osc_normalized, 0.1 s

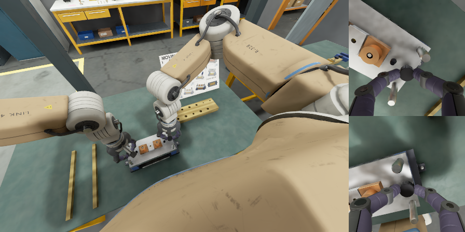R 291 -147 111, 0 0 -100, -47 -88 0, 18, tips 0 -17 145, 0 17 146. L 323 43 113, 0 0 -100, -43 90 0, 17, tips 0 17 145, 0 -17 146. Base. Head -32 55. Camera 79 -39 634, 48 -31 -82, -53 -85 0

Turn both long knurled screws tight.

[-0.003, 0.000, 0.001, 0.000, 0.000, 0.000, 0.67, 0.000, -0.015, 0.001, 0.000, 0.014, 0.001, -0.003, 0.001, 0.001, 0.007, -0.011, -0.297, 1.00, 0.000, 0.000, 0.000, 0.000, 0.000, 0.000, 0.000, 0.000, 0.000, 0.000, 0.000]
